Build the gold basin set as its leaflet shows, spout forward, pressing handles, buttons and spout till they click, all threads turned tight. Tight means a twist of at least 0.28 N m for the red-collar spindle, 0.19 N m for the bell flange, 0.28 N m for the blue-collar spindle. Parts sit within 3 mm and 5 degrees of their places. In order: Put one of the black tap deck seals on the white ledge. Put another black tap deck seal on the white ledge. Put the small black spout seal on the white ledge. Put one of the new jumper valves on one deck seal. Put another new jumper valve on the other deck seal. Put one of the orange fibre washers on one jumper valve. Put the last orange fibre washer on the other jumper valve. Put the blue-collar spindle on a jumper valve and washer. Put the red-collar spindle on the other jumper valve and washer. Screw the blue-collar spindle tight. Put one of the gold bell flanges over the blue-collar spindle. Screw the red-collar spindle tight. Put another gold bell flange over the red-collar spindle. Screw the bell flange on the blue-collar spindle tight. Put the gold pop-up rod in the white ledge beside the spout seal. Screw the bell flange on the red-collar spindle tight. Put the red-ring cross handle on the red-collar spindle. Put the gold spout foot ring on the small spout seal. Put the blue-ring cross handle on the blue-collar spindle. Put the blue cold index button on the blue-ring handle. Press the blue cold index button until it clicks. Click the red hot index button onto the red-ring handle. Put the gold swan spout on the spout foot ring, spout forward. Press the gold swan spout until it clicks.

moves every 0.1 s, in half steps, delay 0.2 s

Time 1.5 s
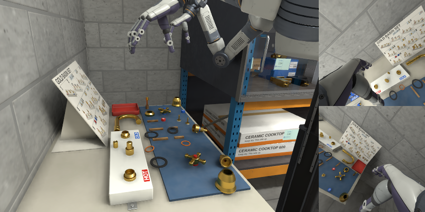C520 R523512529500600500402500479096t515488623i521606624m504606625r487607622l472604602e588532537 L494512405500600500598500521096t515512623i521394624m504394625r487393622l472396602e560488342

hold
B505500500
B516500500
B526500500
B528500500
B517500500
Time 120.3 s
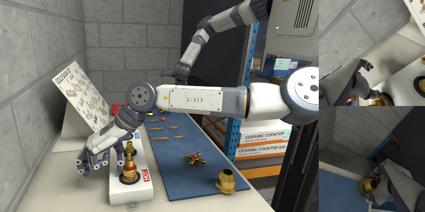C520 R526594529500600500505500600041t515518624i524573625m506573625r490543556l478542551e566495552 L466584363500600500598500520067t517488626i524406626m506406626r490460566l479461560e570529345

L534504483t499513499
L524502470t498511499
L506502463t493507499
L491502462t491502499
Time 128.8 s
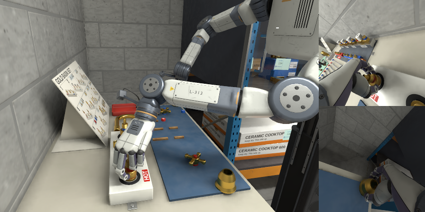C520 R526594529500600500505500600041t515518624i524573625m507573625r490543556l478542551e566495552 L480586363500600500548500588029t515476624i524433625m506432625r490460564l479461557e572535358

L501500499500524500500t503464486i498520494m500519493r500500497l500500498
L501500499500530500500t503465486m499519492r500500497l500500498
L501500499500534500500l500500498
L500500500500536500500
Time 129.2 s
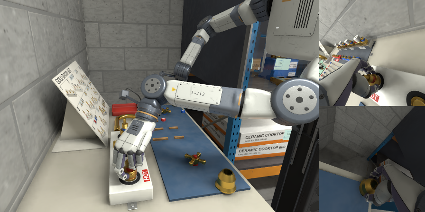C520 R526594529500600500505500600041t514518624i524573625m507574625r490543556l478542551e566495552 L480586363500600500555500584027t516475624i524433625m506432625r490460561l479461555e573536356

L501500499500536500500r500499498l500499498
L501500499500536500500
Rt503522495 L501500499500536500500
L500500500500534500500t500464485i496519493r499499499l500499499
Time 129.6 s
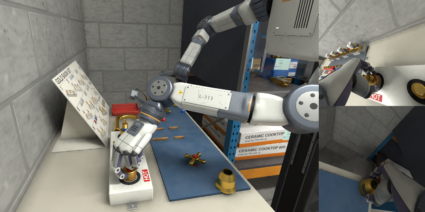C520 R526594529500600500505500600041t514518624i524573625m507574625r490543556l478542551e566495552 L480586363500600500573500568026t517475624i525434625m505433625r491460558l479460553e577537350

L499500499500536500500
L500500500500536500500
L500500497501536501500t498465486m501517493r500498499l500499499
L499500499503536500500
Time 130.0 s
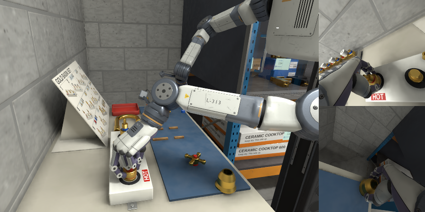C520 R526594529500600500505500600041t515518624i524573625m507573625r490543556l478542551e566495552 L480586363500600499587500549026t519475624i525434625m505433625r490459557l478459551e580538344

L500500500500536500500e504488466
L500500500500534500500t496464485
L499500501500528500500
L499500501500520500500
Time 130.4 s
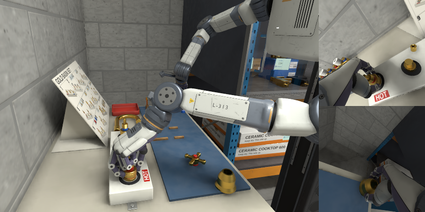C520 R526594529500600500505500600041t515518624i524573625m507573625r490543556l478542551e566495552 L481586363500600500596500527027t520475624i524434626m506434625r490457556l478458551e582536338

L500500503500514500500t494464485
L500500503500514500500
L500500500500500500500
hold
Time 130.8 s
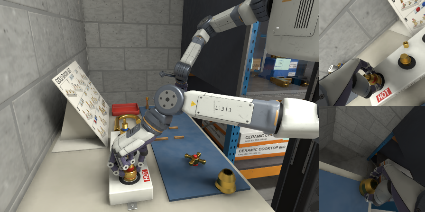C520 R526594529500600500505500600041t515518624i524573625m507573625r490543556l478542551e566495552 L480586363500600499599500513027t520475624i524433626m506435625r490457556l478458550e582535335

Lt493464485m500515494
R500500500
hold
Lt496469489i497517495m500513495
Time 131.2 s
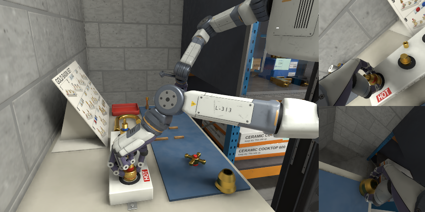C520 R526594529500600500505500600041t515518624i524573625m507573625r490543556l478542551e566495552 L481586363500600499599500514027t519476624i524433626m506434625r490457556l478458550e582535335

Lt496486497i499507498m500506498
Lt500501500i500499500m500499500
Lt500503500i500497500m500497500
Lt500504500i500496500m500495500
Lt498512500i500487500m500486500r500501504l500501503
Lt497510500i500489500
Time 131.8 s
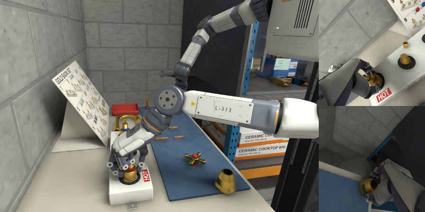C520 R526594529500600500505500600041t515518624i524573625m507573625r490543556l478542551e566495552 L480586363500600499599500514033t519479624i524430626m506431625r490457556l478458550e582535335

Lt497506500m500492500r500502507l501502506
Ll500501503
Lt498499500r500500503l501502503
Lt499499500r500500502l501501503
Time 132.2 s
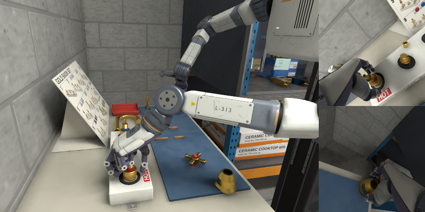C520 R526594529500600500505500600041t515518624i524573625m507573625r490543556l478542551e566495552 L480586363500600499599500513054t516488625i524419626m506420625r490459562l478460556e582535335

Li500501500r500500502
hold
Lr500500502l500500501
Ll500500501
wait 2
R500474497500494500500 L500464500
R497448495500488500500 L503428500
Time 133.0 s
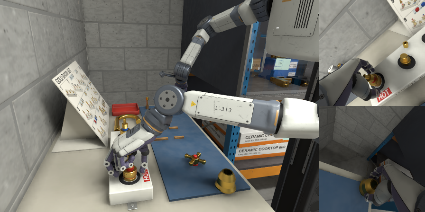C520 R526594529500600500505500600041t515518624i524573625m507573625r490543556l478542551e566495552 L480586363500600499599500513052t515487625i524420626m506420625r490459566l479461559e582535335

R489432479500478500500 L514404499
R481436464500470500500 L534414501t500506500i500494500m501494500
R475444450500466500500 L567448501500498500500
R470454444500464500500 L596488503
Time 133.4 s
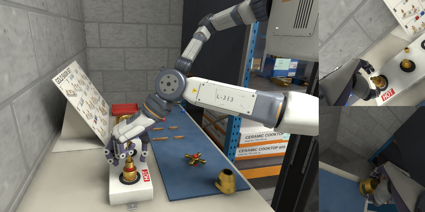C520 R525584527500600500495500600041t515518624i524573625m507573625r490543556l478542551e568490555 L482573363500600499599501513052t515487625i524420626m506419625r490459566l479461560e583533331

R465462437500462500500 L613512502501496499500e583522456
R465466434500462500500 L619516502501496499500e585518456
R465470434500462500500 L619520502501496499500e586514461
R465472434500462500500 L618524503501496499500e589512467
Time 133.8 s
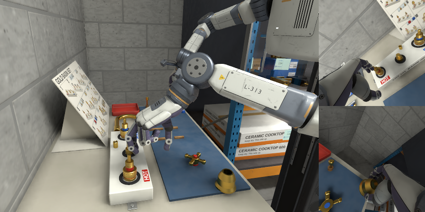C520 R519576517500600500474500596041t515518624i524573625m507573625r490543556l478542551e566490554 L498569363499600499599501515064t515493625i524414626m507414625r490459566l479461560e593536325

R464476433500460500500 L613526502501496499500
R462478431500458500500 L613528502500496497500
R464480433499458501500e471502479 L611532502499496499500
R464480430499458501500e469500478 L608536503500496500500
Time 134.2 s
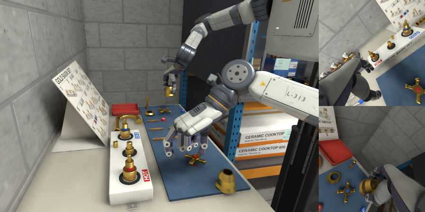C520 R513571504501600500449500586041t515518624i524573625m507573625r490543556l478542551e561492550 L521573364499600500598501518064t515493625i524414626m507414625r490459566l479461560e611538318

R464482430500458500500e468500476 L592538502
R464484430500458500500 L571536502501498499500
R462486431500458500500 L538524502
R461488433500458500500 L513510501
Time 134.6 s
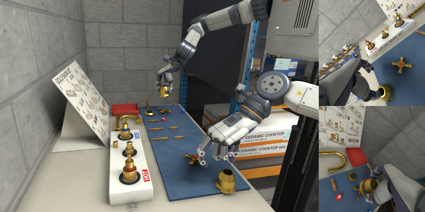C520 R506567490500600500427500568041t515518624i524573625m507573625r490543556l478542551e555492545 L542580365499600500598501520064t515493625i524414626m507414625r490459566l479461560e628537314

R459488431499458501500 L500502500
R461490430499456501500
R464490430500458500500e469496472
R464488430500458500500e467494468
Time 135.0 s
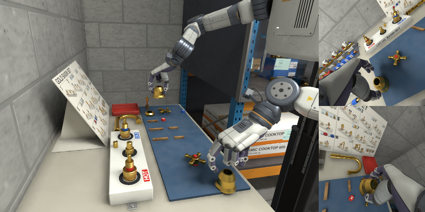C520 R498565476500600500410500544041t515518624i524573625m507573625r490543556l478542551e549493540 L546583365500600500598500521064t515493625i524414626m507414625r490459566l479461560e632537313

R464490430500458500500e470494470
R462492428499458501500e473498470
R462494428497458500500e471498466
R462496431499458499500e473500465
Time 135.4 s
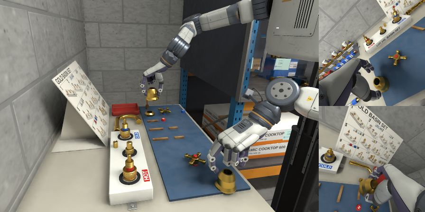C520 R491563462500600501401500516041t515518624i524573625m507573625r490543556l478542551e543492534 L547583365500600500598500521064t515493625i524414626m507414625r490459566l479461560e632537313

R462496431500458500500t503522495m499489496e471498461
R462496428499460501500e471498458
R464498430499460501500e471498455
R464500430499462501500e470496452
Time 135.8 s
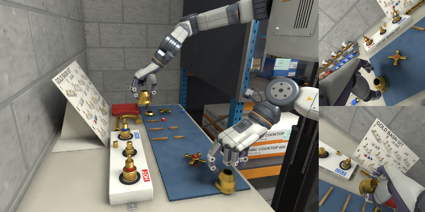C520 R484562448501600501401501487041t515518624i524573625m506573625r490543556l478542551e537492527 L546583365500600500598500521064t515493625i524414626m507414625r490459566l479461560e632537313

R462502431500462500500
R464504430500464500500
R464508433499464501500
R468512437499464501500
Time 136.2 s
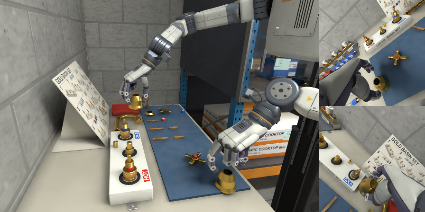C520 R476563434501600501408501461041t516518624i523573625m506573624r490543556l478542551e531491517 L547583365500600500598500521064t515493625i524414626m507414625r490459566l479461560e632537313

R472514448500466500500t500522495m500490497
R478512462500470500500
R487508478499480501500
hold
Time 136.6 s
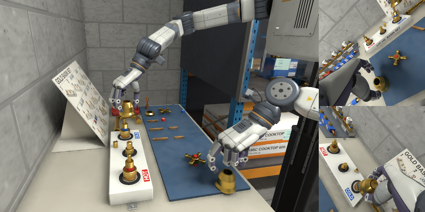C520 R470565422500600501420501440041t516518624i523573625m506573624r490543556l478542551e527492506 L547583365500600500598500521064t515493625i524414626m507414625r490459566l479461560e632537313

hold
R501498501500500500500
hold
R500500500
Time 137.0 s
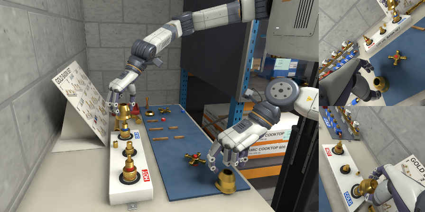C520 R468566419500600500426500433041t515518624i523573625m506573625r490543556l478542551e526492503 L547583365500600500598500521064t515493625i524414626m507414625r490459566l479461560e632537313

R500502500499500499500t501523495i499488497m500489497 L500502500
R501504501497500497500 L501504501
R503512503496500496500 L503512503
R503524503e500506497 L501522501
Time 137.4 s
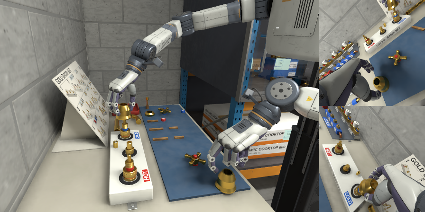C520 R468566419500600500426500433041t515518624i524573625m506573625r490543556l478542551e526493503 L546583365500600500598500521064t515493625i524414626m507414625r490459566l479461560e632537313

R501538501 L500532500
R501548499 L500538500
R501554499 L500536500
R500554500 L500530500
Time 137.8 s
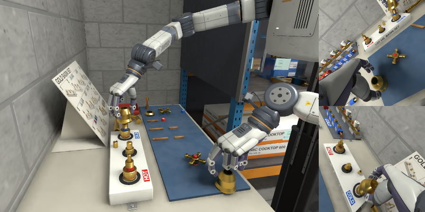C520 R469572419502600498426500433040t514518624i524573625m506573625r490543556l478542551e527495502 L547588365500600500598500521064t515493625i524414626m507414625r490459566l479461560e634538315

R499542501 L500520500t500495500i500504500m500505500
R500530500 L500512500
R500520500 L500508500t500495500m500505500
R501514499 Lt500496500i500505500m500505500
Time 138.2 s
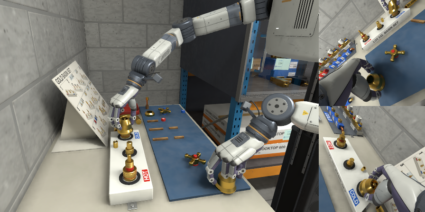C520 R469581419502600498426500433040t514518624i524573625m506573625r490543556l478542551e527500500 L547593365500600500598500521062t515492625i524415626m507415625r490459566l479461560e634539316

R500508500500508500500 Lt500496500m500505500
R500502500500522500500 Lt500496500i500505500m500505500
R500502500500534500500 Lt500496500i500506500m500505500
R500502500500538500500e503510494 Lt500496500i500506500m500505500
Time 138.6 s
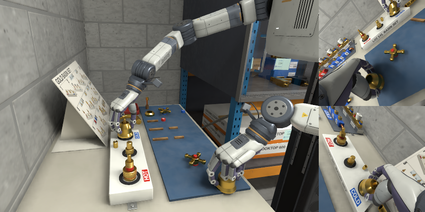C520 R469584419502600498425500434040t514518624i524572625m506573625r490543556l478542551e528502499 L547594365500600500598500521050t515486625i524421626m507422625r490459566l479461560e634539316

R500502500500538500500t504524495 Lt500501500i500506500m500502500
R500500500500538500500 L500500500t500499500i500502500
R500500500500538500500 Lt500490499i499504499m500504499r500500499l500500499
R500500500500538500500 Lt501480496i499508498m499508497r500500497l501500497
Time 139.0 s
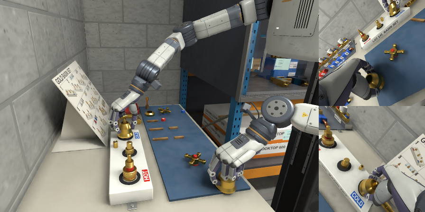C520 R469584419501600498411500454040t513518624i524572625m506573625r490543556l478542551e528504498 L547594365500600500598500521044t515485625i524427626m507426626r490459566l479461560e634539316

R501500499500540500500 Lt502474494i499511497m499511496
R501500499500538500500 Lt502476495r500500497
R501500499500538500500 Lt502476494i498513497m500512496r500500497l501500497
R501500499500538500500 Lm500512497
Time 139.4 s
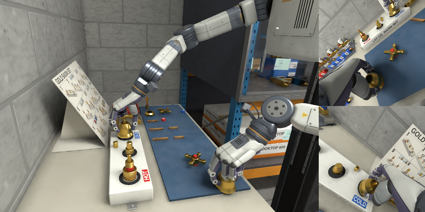C520 R469584419501600497402500479040t514518624i524572625m506573625r490543556l478542551e529507495 L547594366500600500598500521040t515482624i524427625m506426625r490459564l479461557e634539316

R501500499500538500500e498506469 Lr500500497
R501500499500538500500 Lr500500497l500500498
R501500499501538499500
R501500499501538499500 Lt501476495r500499497l500499498
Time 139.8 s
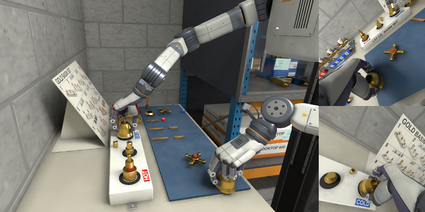C520 R469584419500600497400500505040t514518624i524573625m506573625r490543556l478542551e530510491 L547594366500600500598500521040t516482624i524428625m506427625r490459561l480461554e634539316

R501500499500538500500
R501500499500538500500
R501500499500538500500 Lr499499499l500499499
R503500497500538500500
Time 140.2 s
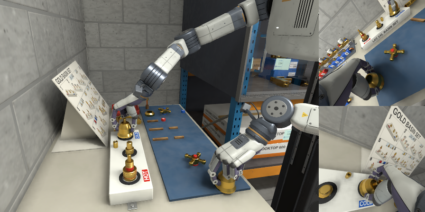C520 R469584419499600497406500533040t514518624i524573625m506573625r490543556l478542551e530512483 L547594366500600500598500521040t515482624i524428625m506427625r491459557l479460552e634539316

R503500497500538500500e500502457
R501500499500540500500 Lr500499499l500499500
R501500499501538499500
R503500497501538499500
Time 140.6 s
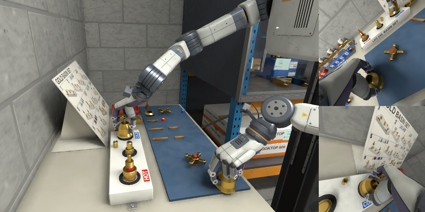C520 R469584419498600497418500557040t514518624i524573625m506574625r490543556l478542551e531513475 L547594366500600500598500521040t515483624i524428625m506427625r490458557l479459551e634539316

R503502497500530500500t502512498i499494499m500494498
Rt499500500i500499500m500499500
R501500499t500497500i500502500m500502500
Rt500495500i500504500m500503500
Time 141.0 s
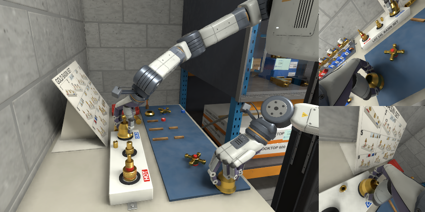C520 R469584419498600498432500573041t514518624i524573625m506574625r490543556l478542551e532513469 L547594366500600500598500521040t515483624i524428625m506427625r490457556l478459551e634539316

Rt501490500i500510500m500510500r500499502l500499501
Rt501482500i499521500m500522500r500497503l501497503
Rt501486500i500516500m500517500r500498506l500499504
Rm500509500r500499504l500499503
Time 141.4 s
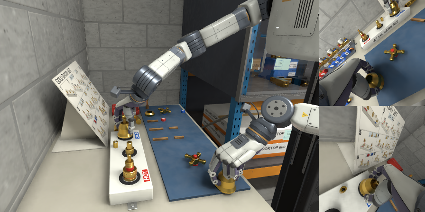C520 R469584419498600498433500574056t514510625i524581626m506582625r490542557l478541551e532513468 L547594365500600500598500521040t515483624i524428625m506427625r490457556l478459551e634539316

Rr500500503l501499506
Rr500500502
Rr500500502
Rr500500502
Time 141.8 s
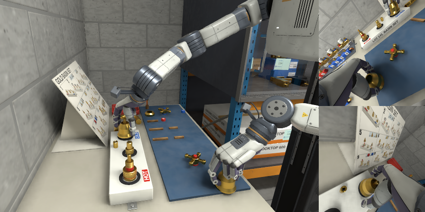C520 R469584419498600498433500574081t515499624i524594626m506595625r490540562l478539556e532513468 L547594365500600500598500521040t515483624i524428625m506427625r490457556l478459551e634539316

Rr500500502
Rr500500502
Rr500500502
R499502501
R495504506501502499500
R491506510503502497500
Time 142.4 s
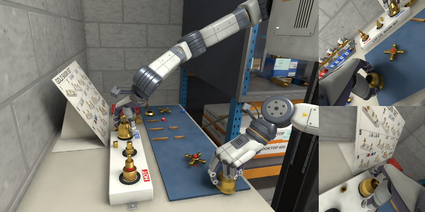C520 R469584419498600498433500574081t515499624i524594626m506595625r490540566l479539559e532513468 L547594365500600500598500521040t515483624i524428625m506427625r490457556l478459551e634539316

R488508513503500497500 Lt500476494
R482508514
R467506510501500499500
R448502507
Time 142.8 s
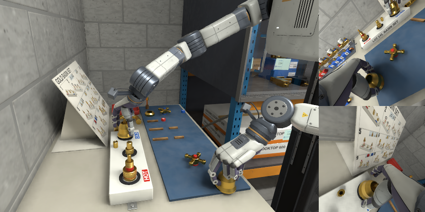C520 R467585421499600499433500574081t515499624i524594626m506595625r490540566l479539559e532513467 L547594365500600500598500521040t515483624i524428625m506427625r490457556l478459551e634539316

R446498516
R455498532t500505501
R474500547t499508501
R492500554t496510501
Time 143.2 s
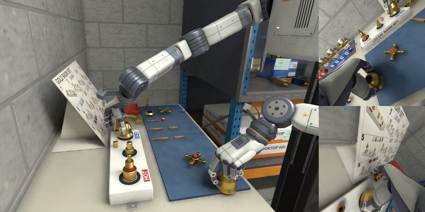C520 R457586423500600500433500574087t519493623i524594626m506595625r490540566l479539559e532511459 L547594365500600500598500521040t514483624i524428625m506427625r490457556l478459551e634539316

R514502553t491510501e489506576
R534504543t487508501
R549506520t484501500
R556506494t485495499 Lt503476494
